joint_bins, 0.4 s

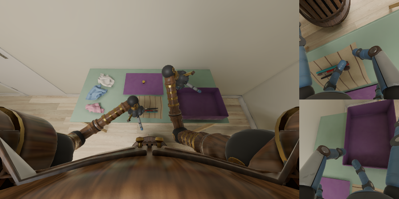R joints -20 10 6 116 -48 -112 -143, 611 -297 1108, 23 -64 -73, -60 50 -63, 31, tips 0 -25 179, 144 0 160, 0 25 179, -146 0 157. L joints 78 32 -125 118 26 -97 -15, 414 117 878, 0 0 -100, -34 94 0, 31, tips 0 26 179, 146 0 157, 0 -25 178, -146 0 158. Torso joints 560. Base. Head 0 62. Camera 100 1 1786, 47 0 -88, 0 -100 0

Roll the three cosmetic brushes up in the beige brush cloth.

166 128 91 133 160 133 169 41 128 128 128 128 128 128 128 128 128 128 128 128 128 128 128 128 128 128 128 41 128 128 128 128 128 128 128 128 128 128 128 128 128 128 128 128 128 128
